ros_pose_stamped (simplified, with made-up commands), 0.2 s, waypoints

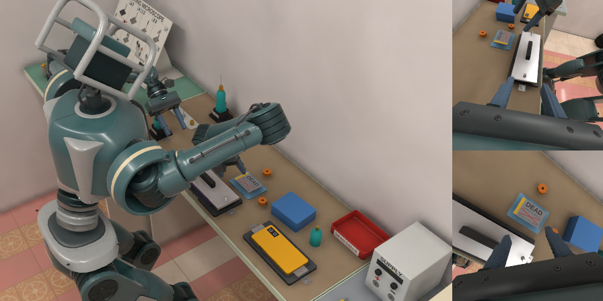R 394 -80 104, 48 2 -88, 65 -68 34, 64. L 344 177 132, 0 -79 -62, -100 1 0, 50. Base. Camera -321 -1067 1203, 44 63 -64, 82 -57 0
right_pose: {position: {x: 0.3945, y: -0.0798, z: 0.1045}, orientation: {x: 0.889, y: 0.387, z: 0.230, w: 0.090}}
right_gripper: {position: 0.0636}
left_pose: {position: {x: 0.3439, y: 0.1773, z: 0.1322}, orientation: {x: 0.634, y: -0.638, z: 0.309, w: 0.309}}
left_gripper: {position: 0.0503}
base: {forward: 0.0000, left: 0.0000, turn_left: 0.000}

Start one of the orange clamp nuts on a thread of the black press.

right_pose: {position: {x: 0.4088, y: -0.1026, z: 0.1039}, orientation: {x: 0.842, y: 0.507, z: 0.162, w: 0.091}}
right_gripper: {position: 0.0576}
left_pose: {position: {x: 0.3440, y: 0.1774, z: 0.1324}, orientation: {x: 0.634, y: -0.638, z: 0.309, w: 0.309}}
